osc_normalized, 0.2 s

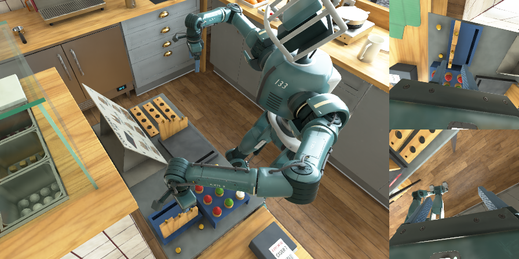R 332 -374 216, 1 0 -100, 0 -100 0, 110. L 544 314 178, 0 -1 -100, 33 -94 1, 36. Base. Camera 574 653 966, -14 -62 -77, -97 24 -1

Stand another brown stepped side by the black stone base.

[0.000, 0.000, 0.000, 0.000, 0.000, 0.000, -1.00, 0.004, 0.031, -0.039, 0.007, 0.008, 0.052, 0.35, 0.000, 0.000, 0.000]
